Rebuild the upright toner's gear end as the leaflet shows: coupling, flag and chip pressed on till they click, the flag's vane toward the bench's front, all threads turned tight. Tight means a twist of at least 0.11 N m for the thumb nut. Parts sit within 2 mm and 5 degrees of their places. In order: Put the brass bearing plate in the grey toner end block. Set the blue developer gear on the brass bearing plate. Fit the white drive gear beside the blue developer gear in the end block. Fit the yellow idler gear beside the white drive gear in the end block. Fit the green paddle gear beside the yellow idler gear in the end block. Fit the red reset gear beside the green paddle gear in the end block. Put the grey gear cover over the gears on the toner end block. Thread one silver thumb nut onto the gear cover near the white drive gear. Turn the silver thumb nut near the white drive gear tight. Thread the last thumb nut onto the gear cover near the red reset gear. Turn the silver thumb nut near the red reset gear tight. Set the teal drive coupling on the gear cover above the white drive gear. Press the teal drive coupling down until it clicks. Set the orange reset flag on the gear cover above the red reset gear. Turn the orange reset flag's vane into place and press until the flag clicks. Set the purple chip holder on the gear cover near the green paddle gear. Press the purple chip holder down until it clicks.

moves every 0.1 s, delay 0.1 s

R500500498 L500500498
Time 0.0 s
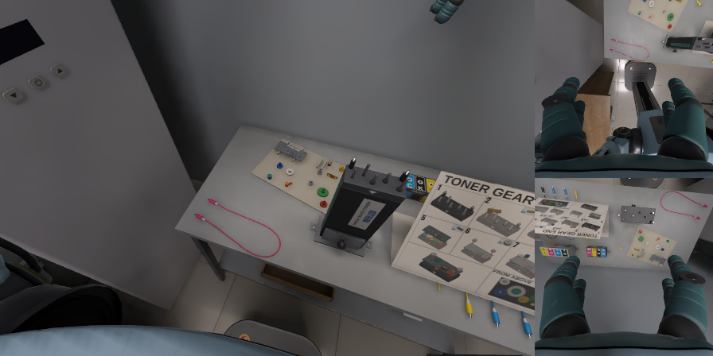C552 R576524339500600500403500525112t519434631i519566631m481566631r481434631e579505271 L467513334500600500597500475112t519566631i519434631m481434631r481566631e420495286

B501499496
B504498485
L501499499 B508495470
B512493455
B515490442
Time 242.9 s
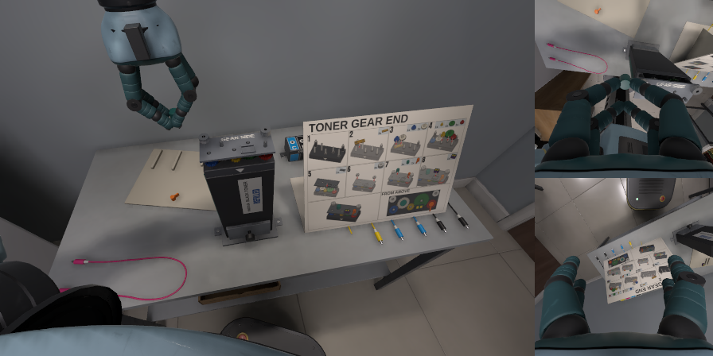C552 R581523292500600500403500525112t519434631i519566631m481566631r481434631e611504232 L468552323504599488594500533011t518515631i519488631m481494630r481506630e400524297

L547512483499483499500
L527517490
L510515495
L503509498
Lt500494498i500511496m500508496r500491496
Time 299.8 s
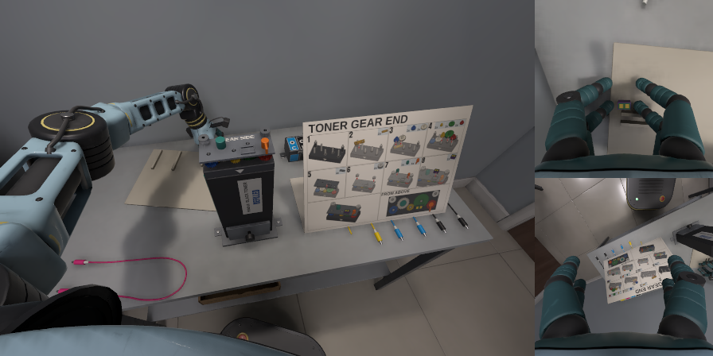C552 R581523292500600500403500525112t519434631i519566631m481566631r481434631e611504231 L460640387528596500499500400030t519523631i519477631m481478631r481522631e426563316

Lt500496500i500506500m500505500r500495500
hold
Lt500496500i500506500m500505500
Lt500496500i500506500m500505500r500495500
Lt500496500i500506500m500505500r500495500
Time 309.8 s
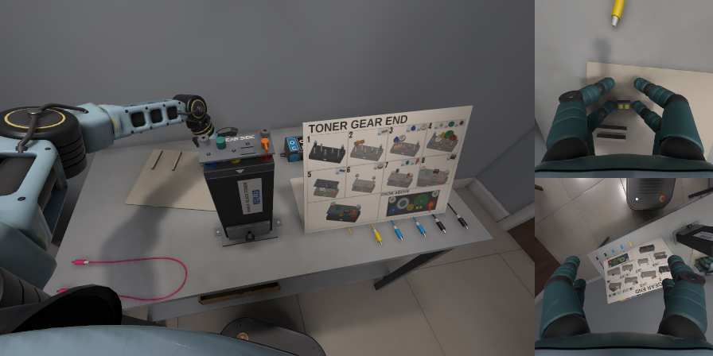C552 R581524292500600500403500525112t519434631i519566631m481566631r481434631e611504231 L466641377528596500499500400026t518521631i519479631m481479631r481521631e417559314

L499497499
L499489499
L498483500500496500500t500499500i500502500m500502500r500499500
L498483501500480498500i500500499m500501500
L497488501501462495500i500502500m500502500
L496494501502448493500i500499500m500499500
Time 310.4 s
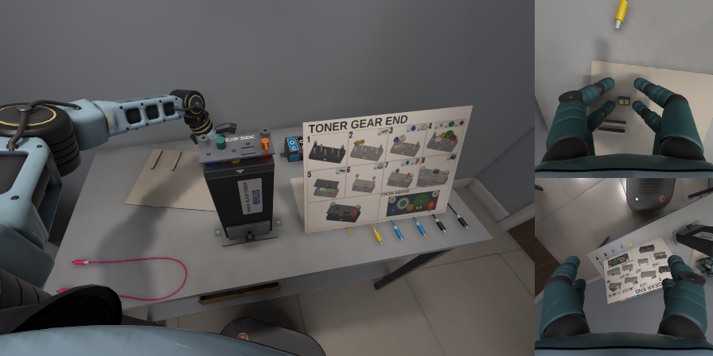C552 R581524292500600500403500525112t519434631i519566631m481566631r481434631e611504231 L466636377528596504512500401024t518520631i519480631m481480631r481520631e413556312

L495496501504443492500t500499500i500502500m500502500r500499500
L495497501505441493500i500499500m500499500e482486489
L496497501506440493500i500502500m500502500r500499500e490486494
L497497501507440494500i500501500m500500501
L498496502507443495500i500501500m500500501
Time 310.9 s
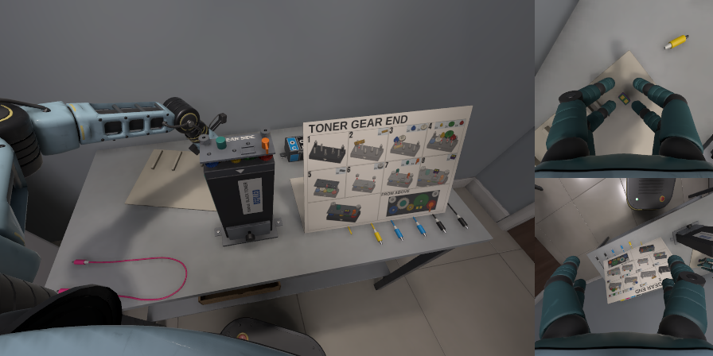C552 R581524292500600500403500525112t519434631i519566631m481566631r481434631e611504231 L464635379522592533582501443022t518519631i519481631m481481631r481519631e406551308

L498497502507453497500i500499500m500499500
L498497502505465499500i500499500
L499499500503479500500m500500499
hold
L500499499
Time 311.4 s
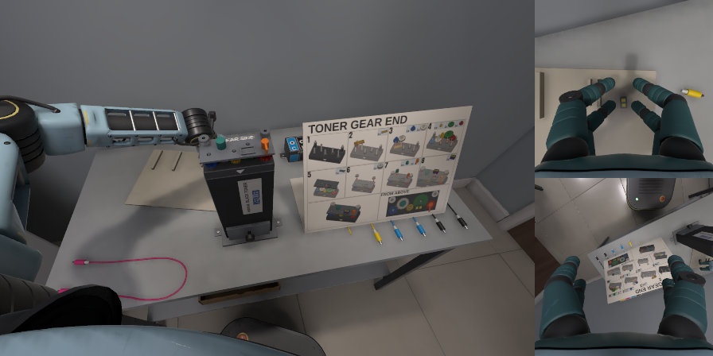C552 R581524292500600500403500525112t519434631i519566631m481566631r481434631e611504231 L462634380502588547600500495023t518519631i519481631m481481631r481519631e408552310

hold
hold
hold
L500506499
L499513499500499500500
L499517499
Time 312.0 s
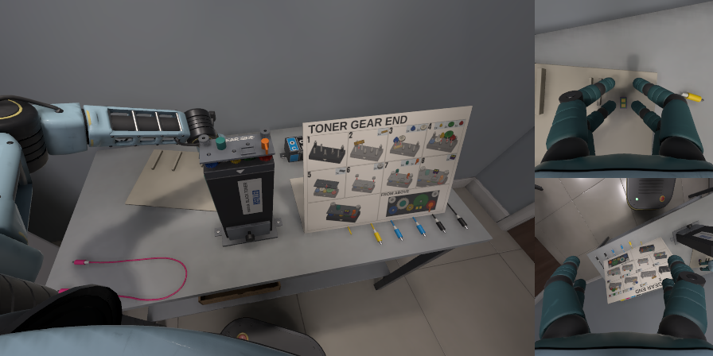C552 R581524292500600500403500525112t519434631i519566631m481566631r481434631e611504231 L462634380501588547600500498023t518519631i519481631m481481631r481519631e409552310

L499515499
L500510499
hold
hold
Lt500495500i500505500m500504500r500496500
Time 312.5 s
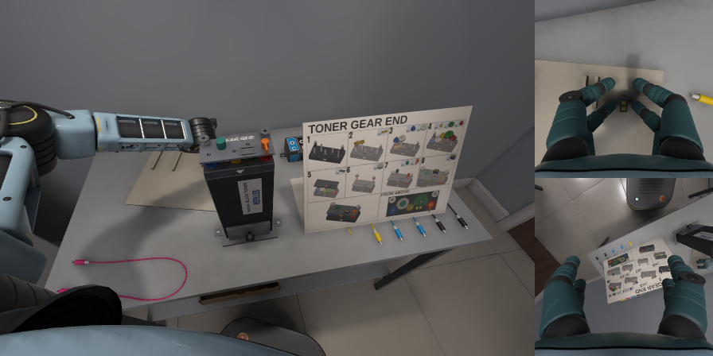C552 R581524292500600500403500525112t519434631i519566631m481566631r481434631e611504231 L462640380500588547600500499023t518519631i519481631m481481631r481519631e410555311

hold
Lt500495500i500505500m500504500r500496500
Lt500495500i500505500m500504500r500496500
Lt500495500i500505500m500504500r500496500
Lt500495500i500505500m500504500r500496500
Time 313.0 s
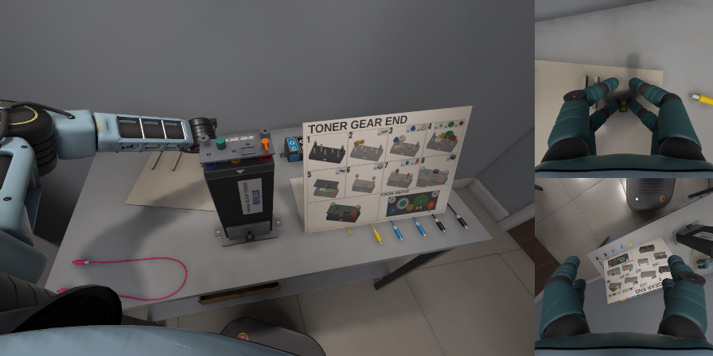C552 R581524292500600500403500525112t519434631i519566631m481566631r481434631e611504231 L462640380500588547600500499009t518512631i519487631m481486631r481514631e410555311

Lt500495500i500505500m500504500r500496500
Lt500495500i500505500m500499500r500501500
Lt500496500i500505500
Lt500499499i500503498m500505498r500496498
Lt500496497i500507496m500510496r500490496
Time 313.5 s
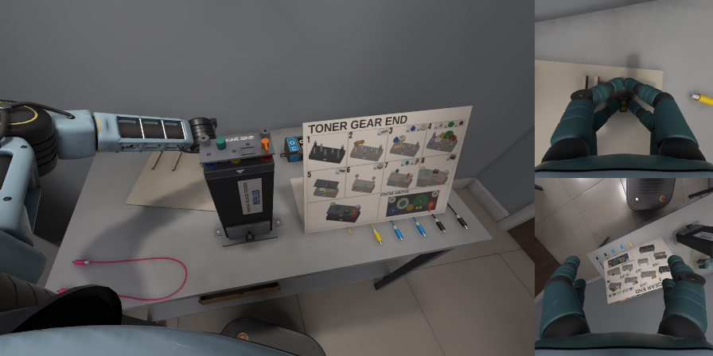C552 R581524292500600500403500525112t519434631i519566631m481566631r481434631e611504231 L462640380500588547600500499000t518506631i519493631m481487631r481513631e410555311

Lt500497498i500505497m500508498r500492498
Lt500497499
Li500504499
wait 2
L499489499
L500478498500501500500
L502463495500503500500
Re499500501 L505454489500507500500e486480491
L510444481500514500500e479477485
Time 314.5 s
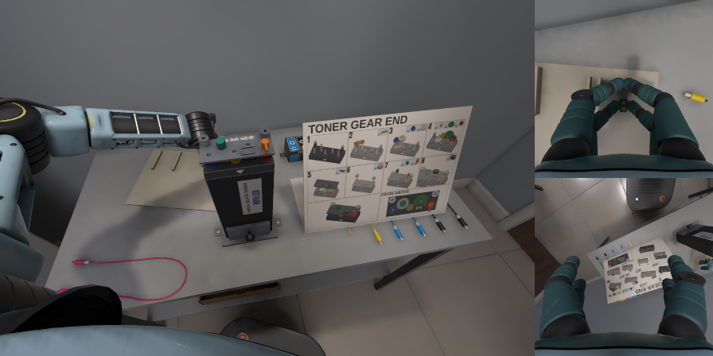C552 R581524292500600500403500525112t519434631i519566631m481566631r481434631e611504231 L462634380501588547600500498000t518506631i519493631m481488631r481512631e408552310

L514437473500521500500e476477481
L517432468500526500500t500498499i500504498e475479478
L518430465499528500500e479481479
L519429465499528500500e483483481
L519429465499528500500e486484483
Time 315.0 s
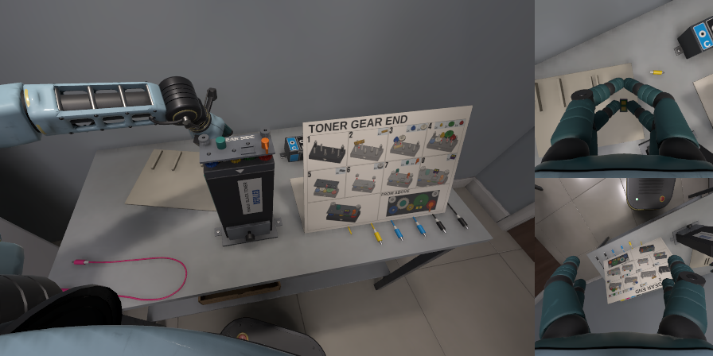C552 R581523292500600500403500525112t519434631i519566631m481566631r481434631e611504231 L468607369515588546595500469000t518506631i519493631m481488631r481512631e398543302

L520429465499528500500
L520429464499529500500
L520429464499529501500t500498499
L520428464499529500500i500503498
L521430462499531500500
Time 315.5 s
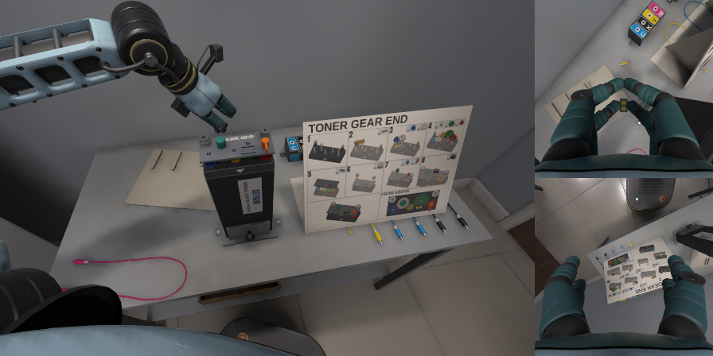C552 R581523292500600500403500525112t519434631i519566631m481566631r481434631e611504232 L477577354531588536575501433000t518506631i519493631m481488631r481512631e394536296

L523435459499533500500e510479503
L529452449499533500500e511480504
L534471441499530500500
L535494439499526500500
L531510445499523500500
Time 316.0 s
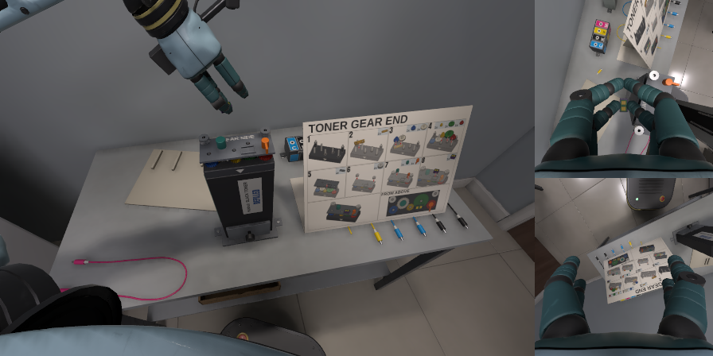C552 R581523292500600500403500525112t519434631i519566631m481566631r481434631e611504231 L488553335543588518538501407000t518506630i519493630m481488631r481512631e398528297

L521519463499516499500
L511520479
L503515492
L500509496
L500504498
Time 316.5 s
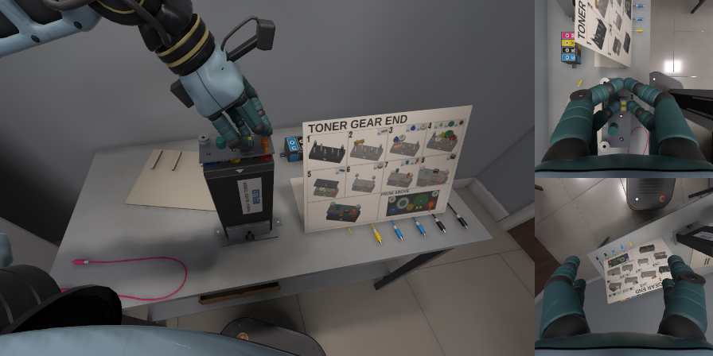C552 R581523292500600500403500525112t519434631i519566631m481566631r481434631e611504232 L497559320546588509518500402000t518506630i519493630m481488631r481512631e399529299

hold
hold
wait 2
L499500499
L499502499
L499503499
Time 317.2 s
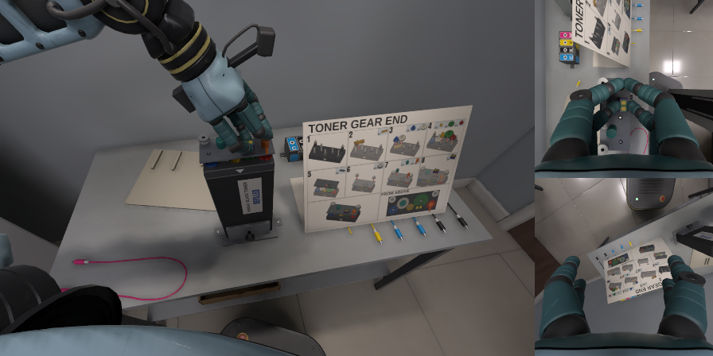C552 R581523292500600500403500525112t519434631i519566631m481566631r481434631e611504232 L497560320546588508517500402000t518506630i519493630m481488631r481512631e399529299

L500504500
L500503500
L500503499
hold
hold
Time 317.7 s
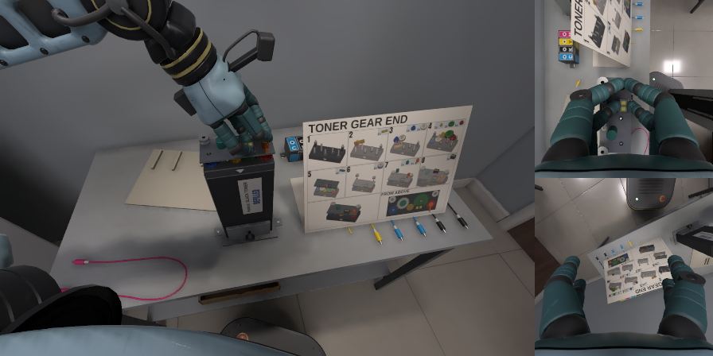C552 R581523292500600500403500525112t519434631i519566631m481566631r481434631e611504232 L497561320546588508517500402000t518506630i519493630m481488631r481512631e399530299

L500501499
L500500499
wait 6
L500499499
Lr500494498
Lt500502500i500500499m500504499r500497499
Lt500508500i500494500m500499499r500502499
Lt500511501i500490501m500496500r500505500
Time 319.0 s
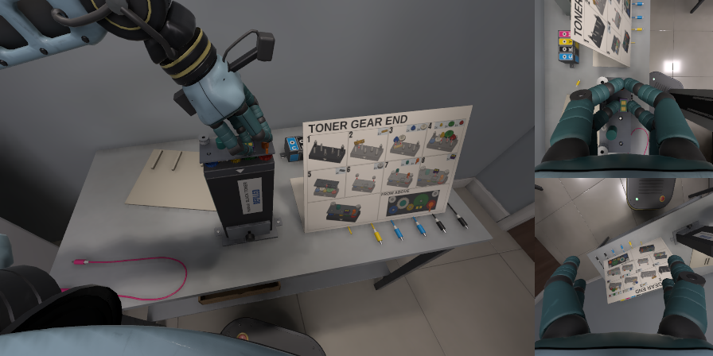C552 R581523292500600500403500525112t519434631i519566631m481566631r481434631e611504232 L497561320546588508517500402000t518507630i519492630m481487631r481512631e399530299

Lm500495500r500505500
Lm500496500r500504500
Lm500498500r500502500
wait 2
L500497499
L500495499500500501500
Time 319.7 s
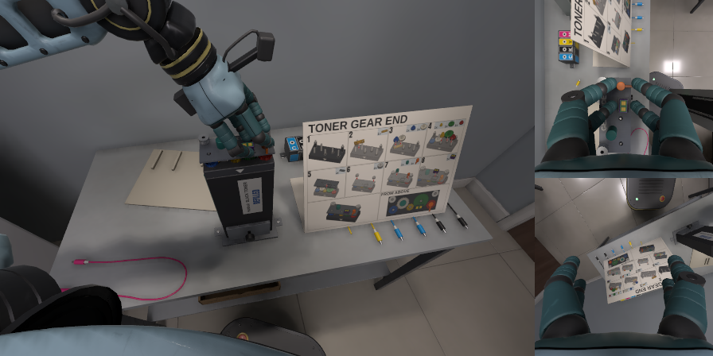C552 R581523292500600500403500525112t519434631i519566631m481566631r481434631e611504232 L497561320546588508517500402018t518517631i519483631m481483631r481517631e399530299

L501492499499500507500
L502492499498500513500
L503493500497500517500
L503495500497500517500
L502497500499500512500
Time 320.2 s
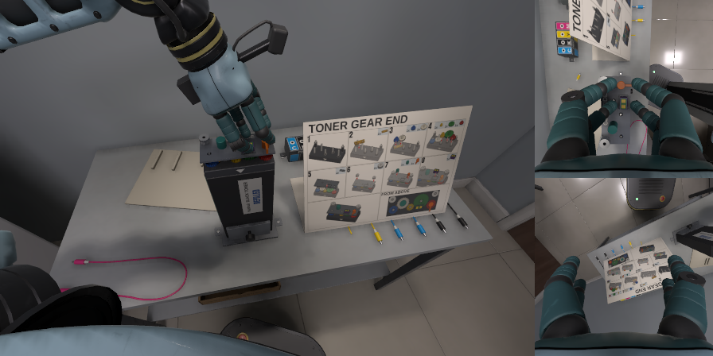C552 R581523292500600500403500525112t519434631i519566631m481566631r481434631e611504232 L497559320536593506517500402018t518517631i519483631m481483631r481517631e405525302

hold
L499500499500500502500
hold
L499500499
hold
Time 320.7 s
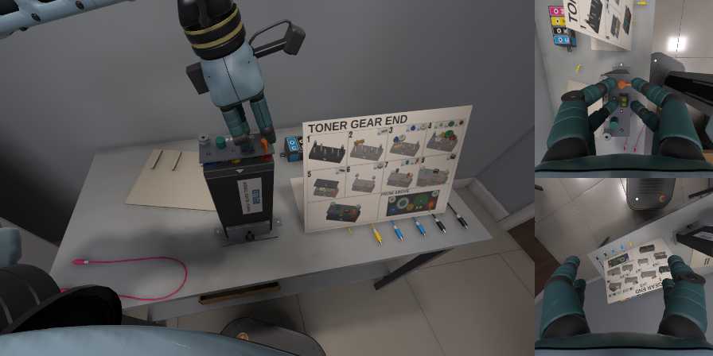C552 R581523292500600500403500525112t519434631i519566631m481566631r481434631e611504232 L497558320525597504517500401018t518517631i519483631m481483631r481517631e410522304

hold
Lt500494500i500505500m500506500r500495500
hold
Lt500494500i500505500m500506500r500495500
Lt500494500i500505500m500506500r500495500
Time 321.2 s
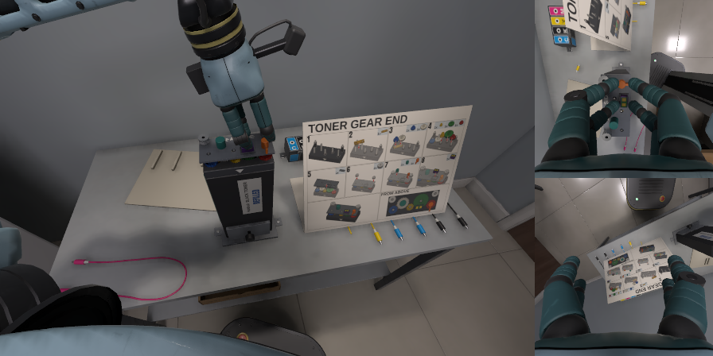C552 R581523292500600500403500525112t519434631i519566631m481566631r481434631e611504231 L497558320525597504517500401010t518512631i519487631m481487631r481514631e410522304

Lt500494500i500505500m500506500r500495500
Lt500494500i500505500m500506500r500495500
Li500505500m500505500r500495500
L500501499t500498499i500502499m500502499r500498499
L500503499t500494498i500508497m500508497r500493497
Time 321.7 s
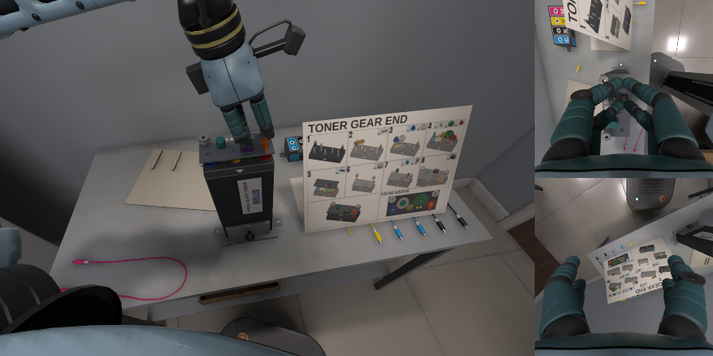C552 R581523292500600500403500525112t519434631i519566631m481566631r481434631e611504231 L497558320525597504517500401000t518506632i519492632m481494632r481508632e410522304

L500504499t500495498i500506497m500507497r500494497
L500504499r500494498
L499503499m500505498
L499504499i500506498
L499505499
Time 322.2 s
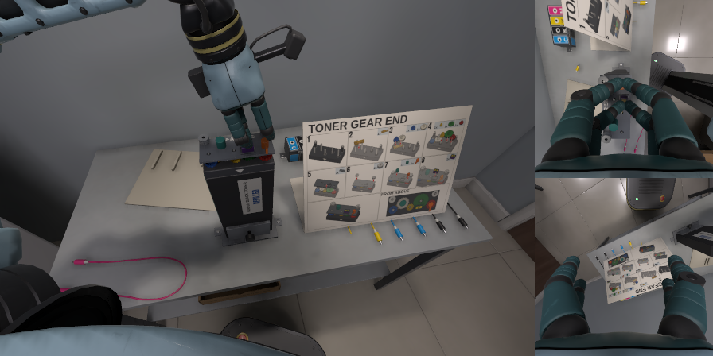C552 R581523292500600500403500525112t519434631i519566631m481566631r481434631e611504232 L497559320525597505517500401000t518505631i519492631m481495631r481507631e410523305

L500506499t500497498r500495498
L500507499
L500507498i500505497
L500508498
L499509498i500505498m500504499
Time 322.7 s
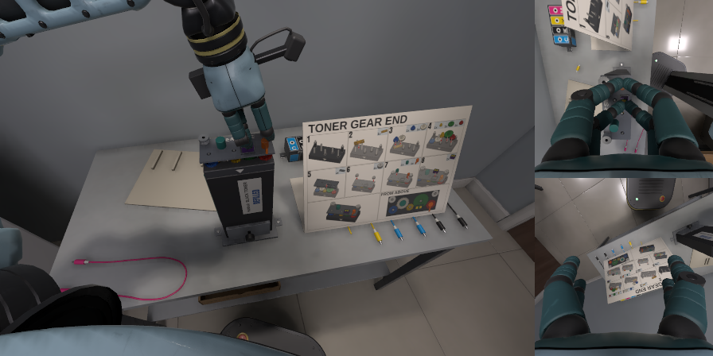C552 R581524292500600500403500525112t519434631i519566631m481566631r481434631e611504232 L497560321525597505517501401000t518505631i519492631m481495630r481507631e410523305

L499511498i500505498
L499500499500500500500t500497499m500504499r500496498
Li500505498
Lm500504499
Lm500503499
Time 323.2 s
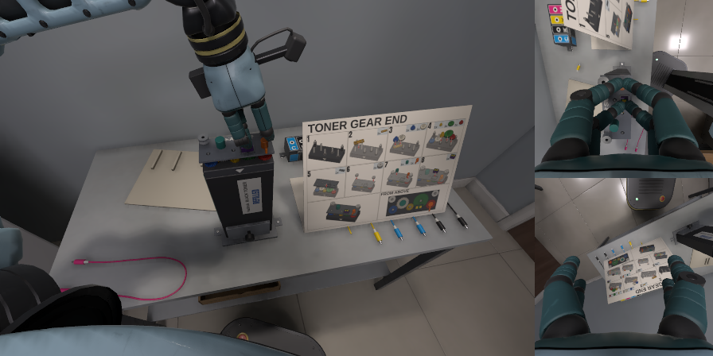C552 R581524292500600500403500525112t519434631i519566631m481566631r481434631e611504232 L497560320524597505517501401000t518505631i519492631m481496630r481508631e410523305

Lt500498499i500504498
hold
L499500499499499499500r500496498
hold
hold
L500497498
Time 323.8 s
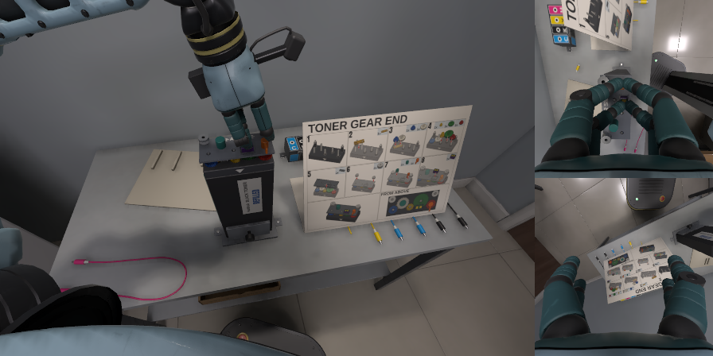C552 R581523292500600500403500525112t519434631i519566631m481566631r481434631e611504232 L497560320525597505518500402000t518505631i519492631m481495630r481508631e410523305

L500495498
L500492499
L499492499
L499494499
hold
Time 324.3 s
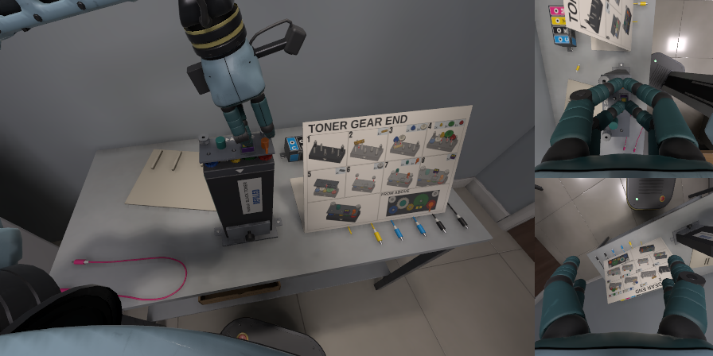C552 R581523292500600500403500525112t519434631i519566631m481566631r481434631e611504231 L497558320525597505518500402000t518505631i519492631m481495630r481508631e410522305

hold
L500499499
Lm500503498
L500498499t500499499i500503499m500502499r500497499
L499489498t500513504i500489504m500487505r500511504
L496478497500500501500t500542505i500460505m500458506r500539505
L490466494499500505500t500555501i500443501m500441501r500556501
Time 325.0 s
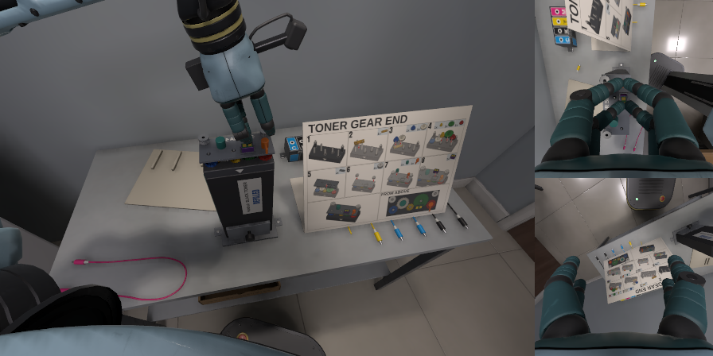C552 R581523292500600500403500525112t519434631i519566631m481566631r481434631e611504231 L497556320525597505518500402001t518508632i519491631m481493631r481509632e410522304

L483460489499500510500t500547495i500451496m500450496r500548496
L475458485498500515500t500525494i500472494e510477492
L471462482497500517500m500488496e510477491
L473469484497500516500r500504498e509480492
L479478487497500513500m500499499e507483492
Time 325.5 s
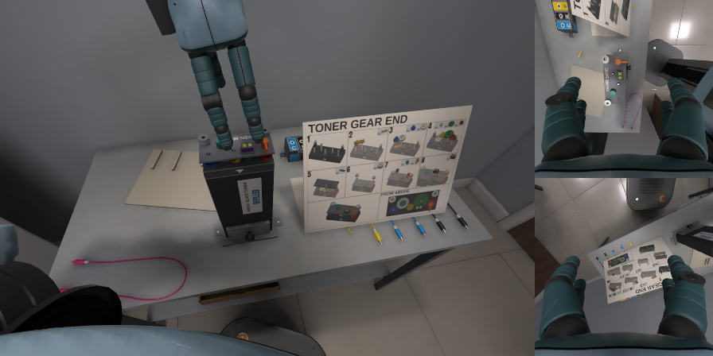C552 R581523292500600500403500525112t519434631i519566631m481566631r481434631e611504232 L488539315509600502518500402112t518567631i519434631m481434632r481566631e414513301

L487487492e504487492
L493493496t500499500i500501500m500501500e501490493
L497497498500500502500
hold
hold
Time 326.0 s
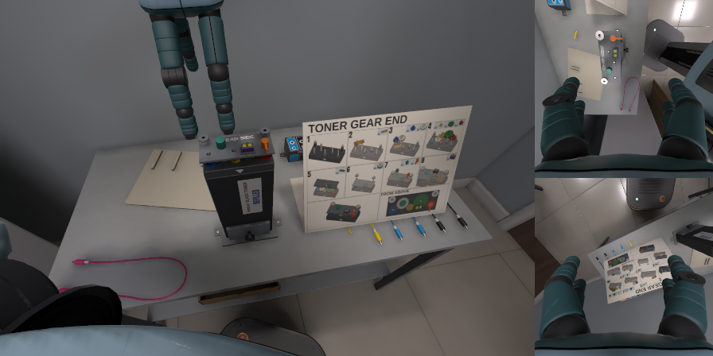C552 R581524292500600500403500525112t519434631i519566631m481566631r481434631e611504232 L484535313500600500518500402112t518566631i519434631m481434631r481567631e415509299

L499500499
hold
hold
hold
hold
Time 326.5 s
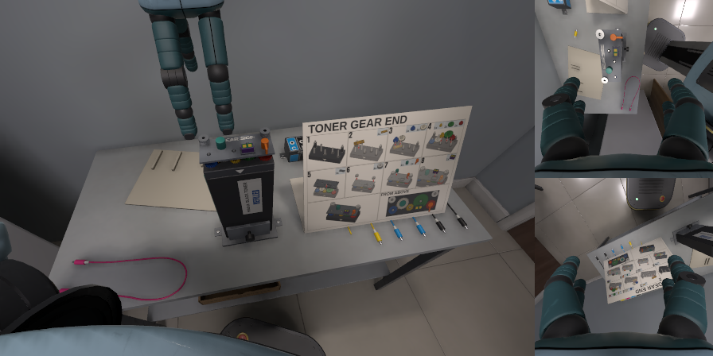C552 R581524292500600500403500525112t519434631i519566631m481566631r481434631e611504231 L484535313500600500518500402112t518566631i519434631m481434631r481567631e415509299

hold
hold
hold
hold
hold
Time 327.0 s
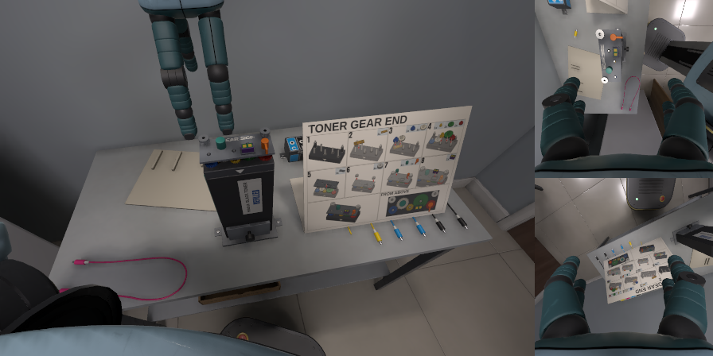C552 R581524292500600500403500525112t519434631i519566631m481566631r481434631e611504231 L484535313500600500518500402112t518566631i519434631m481434631r481567631e415509299

done
